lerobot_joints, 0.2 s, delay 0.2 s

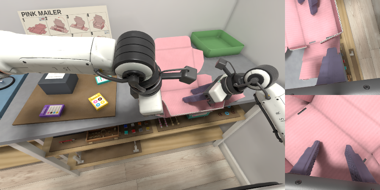R joints 9 42 1 116 -121 82 -16, 494 -284 819, 49 36 -79, 60 -80 0, 59. L joints 96 9 -90 110 -105 75 6, 398 -103 913, 30 -30 -91, -94 7 -33, 0. Torso joints 293. Base. Head -9 49. Camera 146 -11 1259, 65 -10 -75, -15 -99 0
{"right_j1.pos": 9.4, "right_j2.pos": 42.2, "right_j3.pos": 0.9, "right_j4.pos": 115.7, "right_j5.pos": -120.7, "right_j6.pos": 82.3, "right_j7.pos": -16.1, "right_grip.pos": 46, "left_j1.pos": 96.2, "left_j2.pos": 9.4, "left_j3.pos": -90.0, "left_j4.pos": 109.9, "left_j5.pos": -104.9, "left_j6.pos": 75.2, "left_j7.pos": 6.3, "left_grip.pos": 0, "t1.pos": 292.9, "forward.pos": 0.0, "left.pos": 0.0, "turn_left.pos": 0.0, "pan.pos": -8.6, "tilt.pos": 48.7}

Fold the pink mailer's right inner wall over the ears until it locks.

{"right_j1.pos": 9.2, "right_j2.pos": 42.1, "right_j3.pos": -0.1, "right_j4.pos": 115.1, "right_j5.pos": -121.1, "right_j6.pos": 82.8, "right_j7.pos": -16.5, "right_grip.pos": 47, "left_j1.pos": 94.6, "left_j2.pos": -4.5, "left_j3.pos": -87.7, "left_j4.pos": 72.2, "left_j5.pos": -91.9, "left_j6.pos": 80.0, "left_j7.pos": -6.2, "left_grip.pos": 31, "t1.pos": 292.3, "forward.pos": 0.1, "left.pos": 0.1, "turn_left.pos": 0.0, "pan.pos": -8.6, "tilt.pos": 48.7}
